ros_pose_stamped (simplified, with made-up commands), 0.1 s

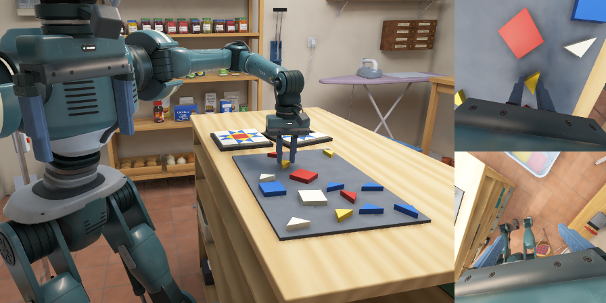R 355 -217 253, 0 0 -100, 0 -100 0, 110. L 371 377 36, -1 0 -100, -82 -57 0, 25. Base. Camera 725 -475 376, -51 79 -33, 84 54 -2
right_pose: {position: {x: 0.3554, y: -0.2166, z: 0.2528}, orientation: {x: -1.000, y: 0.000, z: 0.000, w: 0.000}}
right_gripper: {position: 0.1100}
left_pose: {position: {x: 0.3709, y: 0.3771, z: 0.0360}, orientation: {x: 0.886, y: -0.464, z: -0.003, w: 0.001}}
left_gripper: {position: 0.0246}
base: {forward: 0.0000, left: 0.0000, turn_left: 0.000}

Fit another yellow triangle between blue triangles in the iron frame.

right_pose: {position: {x: 0.3553, y: -0.2167, z: 0.2528}, orientation: {x: -1.000, y: 0.000, z: 0.000, w: 0.000}}
left_pose: {position: {x: 0.3672, y: 0.3958, z: 0.0553}, orientation: {x: 0.866, y: -0.499, z: -0.003, w: 0.001}}
left_gripper: {position: 0.0185}
base: {forward: 0.0001, left: -0.0001, turn_left: 0.000}
